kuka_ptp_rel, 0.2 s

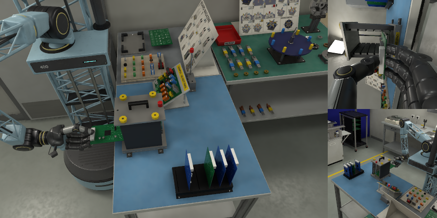R joints 19 70 -4 125 71 86 -16, 438 110 74, 3 100 -6, -1 -6 -100, 7, tips 0 -17 175, 30 13 178, 0 14 177, -30 14 177. Torso joints 628. Base. Camera 1102 378 928, -66 7 -75, 14 99 -4

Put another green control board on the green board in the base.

PTP_REL {A1 -0.30, A2 -0.03, A3 0.40, A4 0.26, A5 0.53, A6 -0.31, A7 -0.11}
GRIP(0.0)
